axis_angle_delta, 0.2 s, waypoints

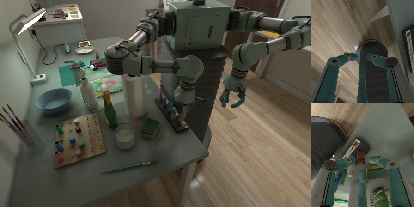R 418 -181 96, 1 -11 -99, 38 -92 10, 38, tips 0 -26 146, 23 14 147, -23 14 146. L 428 43 137, -1 0 -100, 24 -97 0, 28, tips 0 22 147, 19 -11 147, -19 -11 146. Base. Camera 970 -395 648, -75 14 -64, 18 98 0

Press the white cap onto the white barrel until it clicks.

right position: 0.9 -2.9 3.4; rotation: -0.30 0.95 -0.07 0.1; gripper: 3.0; thumb: 0.0 0.4 -0.1; index: -0.6 -0.4 -0.1; middle: 0.5 -0.4 -0.1
left gripper: 2.8; index: 0.1 0.0 -0.1; middle: 0.0 0.0 0.0
base: 0.0 0.0 0.0
